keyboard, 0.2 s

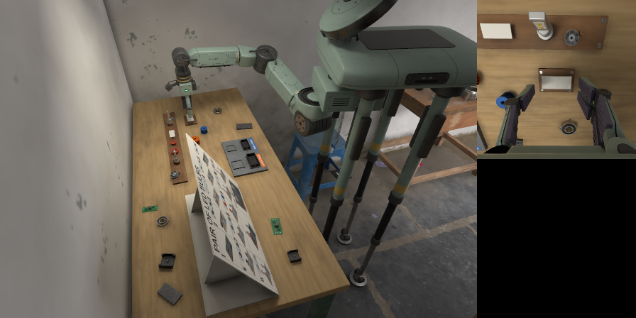R -251 716 1188, 0 100 0, -27 0 96, 76. Base. Camera 1657, -2 65 76, 100 3 0

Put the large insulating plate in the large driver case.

> a1 f14
